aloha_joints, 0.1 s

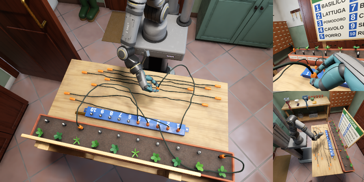R joints 18 15 -1 135 -85 -55 102, 435 69 174, -1 82 -58, 100 1 0, 3, tips 13 28 104, 14 49 105, 6 38 53. Torso joints 578. Base. Camera 780 77 892, -40 -12 -91, -20 98 -4
[0.308, 0.256, -0.021, 2.353, -1.485, -0.960, 1.780, 0.04, 0.013, 0.028, 0.104, 0.014, 0.049, 0.105, 0.006, 0.038, 0.053, 0.578, 0.000, 0.000, 0.000]

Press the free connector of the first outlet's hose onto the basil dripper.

[0.178, 0.233, 0.089, 2.316, -1.248, -0.773, 1.800, 0.00, 0.016, 0.047, 0.096, 0.017, 0.029, 0.096, 0.006, 0.038, 0.053, 0.577, 0.000, 0.000, 0.000]
